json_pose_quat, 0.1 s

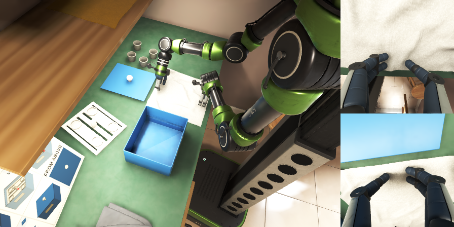R 554 -135 17, 0 0 -100, 14 -99 0, 35, tips 0 -26 146, 12 26 146, -12 26 147. L 301 -169 17, 0 0 -100, 13 -99 0, 37, tips 0 26 145, 12 -27 147, -12 -29 146. Base. Camera 183 618 934, 21 -54 -81, -88 -47 9
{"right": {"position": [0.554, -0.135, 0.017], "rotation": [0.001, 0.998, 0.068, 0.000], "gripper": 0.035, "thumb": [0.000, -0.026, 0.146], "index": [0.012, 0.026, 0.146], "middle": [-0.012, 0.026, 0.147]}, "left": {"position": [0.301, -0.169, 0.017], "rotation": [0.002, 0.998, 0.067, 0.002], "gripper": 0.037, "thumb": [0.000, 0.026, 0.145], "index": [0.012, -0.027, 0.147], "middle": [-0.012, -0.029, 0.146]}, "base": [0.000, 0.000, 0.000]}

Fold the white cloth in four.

{"right": {"position": [0.553, -0.135, 0.014], "rotation": [-0.001, 0.998, 0.068, -0.001], "gripper": 0.016, "thumb": [0.000, -0.020, 0.146], "index": [0.012, 0.021, 0.146], "middle": [-0.012, 0.021, 0.147]}, "left": {"position": [0.301, -0.168, 0.014], "rotation": [0.003, 0.998, 0.067, 0.001], "gripper": 0.019, "thumb": [0.000, 0.021, 0.145], "index": [0.012, -0.023, 0.147], "middle": [-0.012, -0.030, 0.146]}}
